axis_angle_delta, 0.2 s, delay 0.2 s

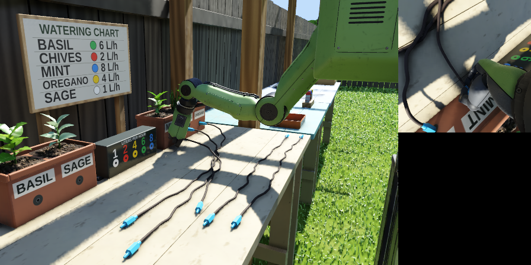R 620 -244 31, 47 -61 -64, -1 72 -70, 0, tips 19 36 105, 19 56 107, 6 43 68, -10 41 60. Base. Camera 50 750 370, 42 -87 -26, -90 -44 0

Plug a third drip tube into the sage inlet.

position: 1.3 0.0 0.4; rotation: -0.55 -0.84 -0.01 0.3; thumb: 0.0 0.5 -0.2; index: 0.1 -0.5 -0.3; middle: 0.0 0.0 -0.3; ring: 0.0 0.1 -0.3
base: 0.0 0.0 0.0
